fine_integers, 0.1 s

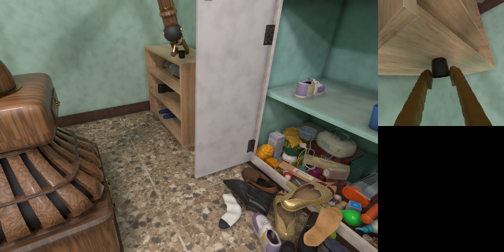R 912 554 670, 49 75 -43, -83 55 1, 46. Camera 292 -782 923, 39 78 -48, 89 -45 0
91194,55363,66999,-9774,18339,6267,4629

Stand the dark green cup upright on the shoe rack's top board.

91199,55369,67011,-9775,18340,6273,7311
